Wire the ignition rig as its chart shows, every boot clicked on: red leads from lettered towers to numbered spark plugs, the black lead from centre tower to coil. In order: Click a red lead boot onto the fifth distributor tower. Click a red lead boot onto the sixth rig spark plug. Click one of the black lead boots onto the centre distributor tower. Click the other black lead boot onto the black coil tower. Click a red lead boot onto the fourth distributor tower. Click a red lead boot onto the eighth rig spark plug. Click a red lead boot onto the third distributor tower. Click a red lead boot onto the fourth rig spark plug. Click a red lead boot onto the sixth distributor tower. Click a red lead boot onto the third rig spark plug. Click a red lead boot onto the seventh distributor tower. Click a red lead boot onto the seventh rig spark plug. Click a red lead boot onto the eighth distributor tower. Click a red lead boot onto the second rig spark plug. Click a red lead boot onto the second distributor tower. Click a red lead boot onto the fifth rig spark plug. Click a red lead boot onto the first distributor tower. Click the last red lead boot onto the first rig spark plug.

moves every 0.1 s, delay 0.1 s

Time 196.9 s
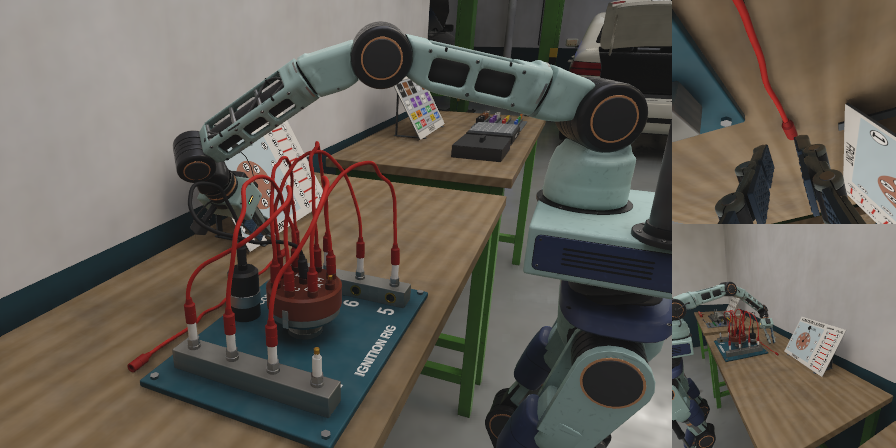C521 R462611513531573562410501543024e518514465

R502508504
hold
R499501500501500500500
hold
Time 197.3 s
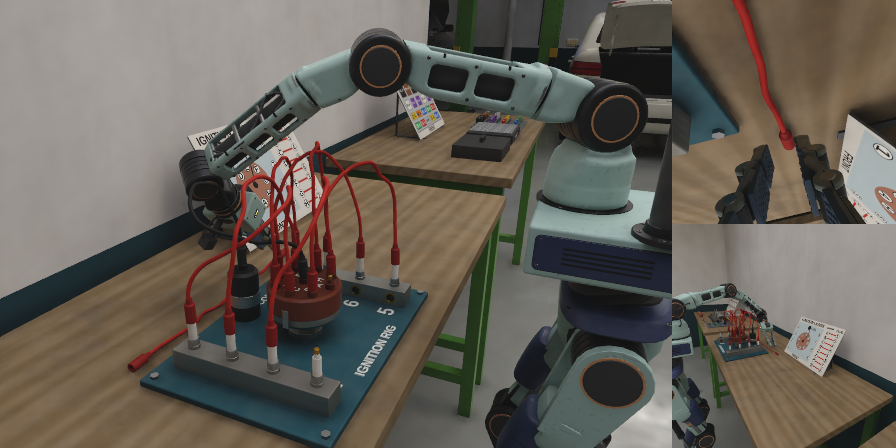C521 R463614514528571564408500540024e517517463

hold
R504501508
R507504516
R511508525
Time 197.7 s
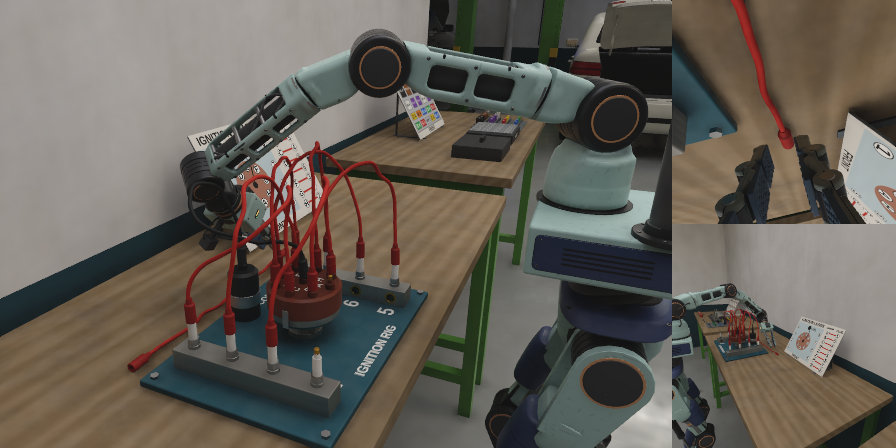C521 R464614516529570565408500540024e517517464

R512512527
R510516523
R506518515
R503515508
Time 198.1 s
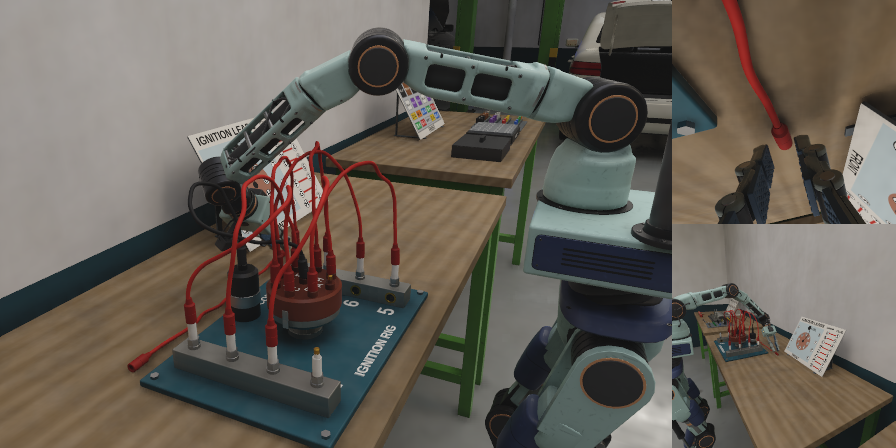C521 R468620526529571565408500540024e517517468

R502510505
R501505502
hold
R500501500500500500490
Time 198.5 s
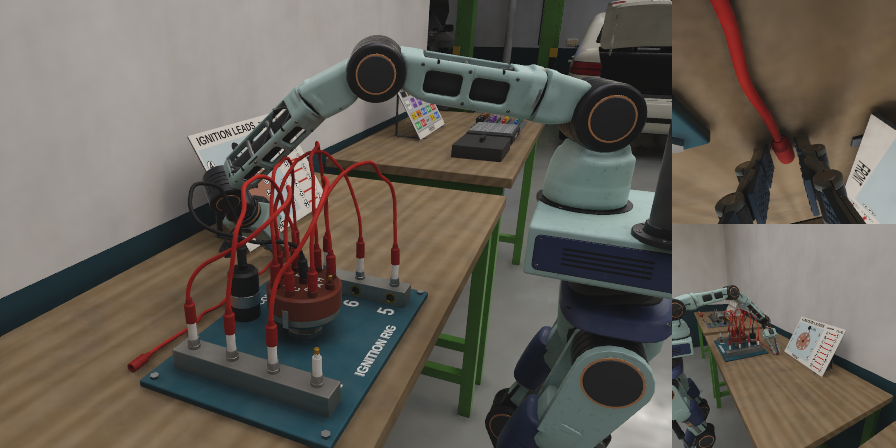C521 R469624528529570565408500540024e517520470

R500501500500500500490
R500501500500500500490
R499500500500500500491
R499500500500500500492
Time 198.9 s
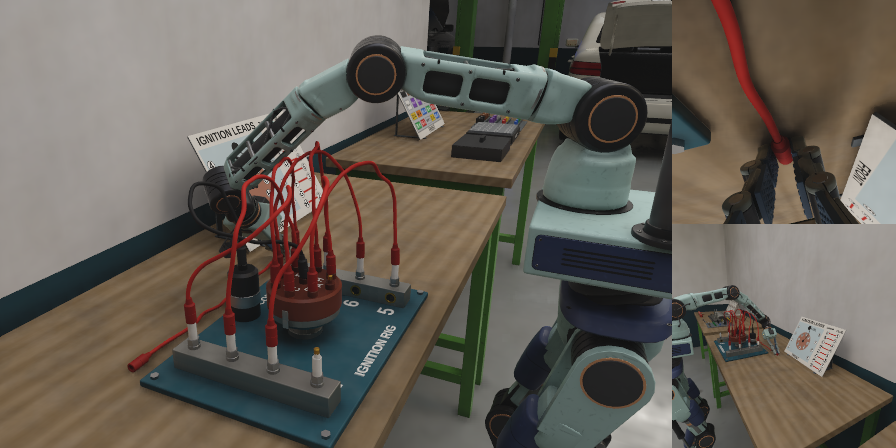C521 R469624528529570565409500540015e517520470

R500500500500500500492
R500500500500500500493
hold
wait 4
R501496501
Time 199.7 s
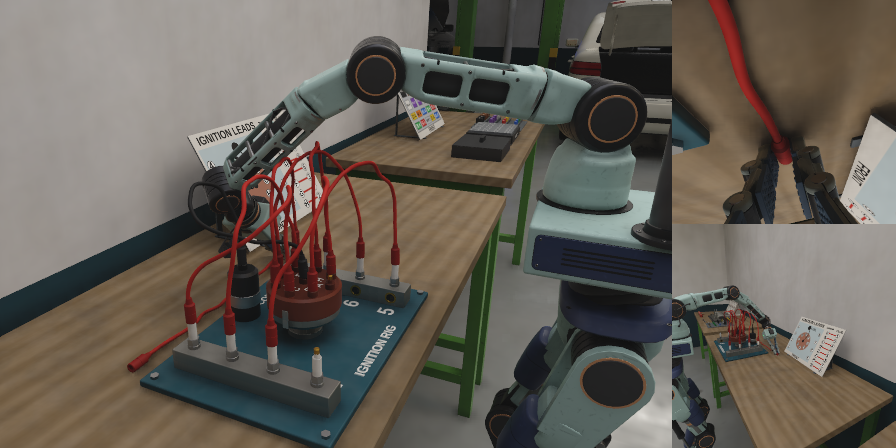C521 R469624528529570565409500540015e516520470

R501491502
R502481506499500501500
R505473513498500501500
R510465524496501501500
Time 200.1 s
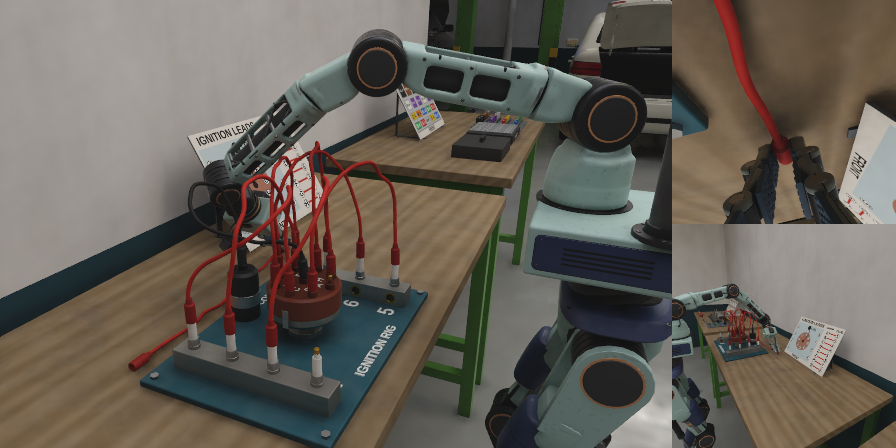C521 R469620529528571565408500540015e517516470

R515460533495503502500
R518460541492505503500
R520464546491506504500
R520472547490507505500
